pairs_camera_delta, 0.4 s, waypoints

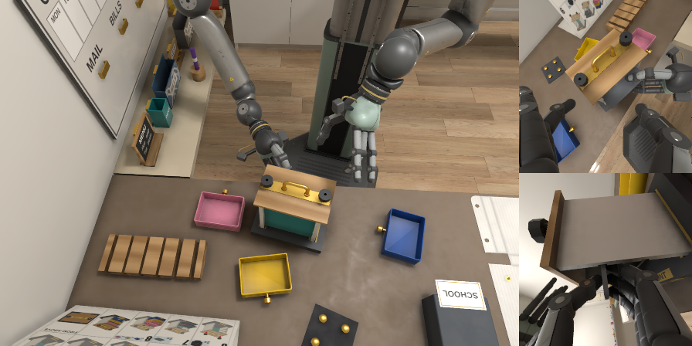R 78 10 874, 46 80 -39, 1 43 90, 3, tips 0 -12 145, 23 8 146, 0 8 147, -23 9 147. L 173 -47 763, -40 76 51, -43 -65 63, 89, tips 0 54 145, 23 -102 130, 0 -53 147, -23 -102 129. Base. Camera 1661, -3 -51 -86

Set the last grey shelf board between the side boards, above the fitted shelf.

R: position x=+0 y=-22 z=+13 rotation rx=+0.4 ry=-0.4 rz=-0.4 grip=+13 thumb thumb_x=+0 thumb_y=-7 thumb_z=+0 index index_x=+0 index_y=+7 index_z=+0 middle middle_x=+0 middle_y=+8 middle_z=+0 ring ring_x=+0 ring_y=+7 ring_z=+0 | L: position x=+0 y=+0 z=+0 rotation rx=+0.2 ry=-0.1 rz=-0.4 grip=+1 thumb thumb_x=+0 thumb_y=+0 thumb_z=+0 index index_x=+0 index_y=-1 index_z=-1 middle middle_x=+0 middle_y=+0 middle_z=+0 ring ring_x=+0 ring_y=-1 ring_z=-1 | base forward=+1 left=-1 turn_left=+0.0
